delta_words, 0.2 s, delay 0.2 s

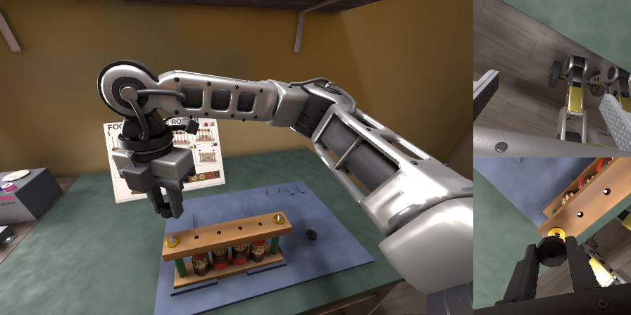R -127 243 228, 0 100 0, 96 0 -29, 29. L -366 200 -5, 0 100 0, 88 0 48, 110. Base. Camera 1216, 0 51 86, 100 0 0

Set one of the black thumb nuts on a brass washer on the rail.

R left 1 up 2 near 16 tipaway 0 close 7 L right 0 B500500500
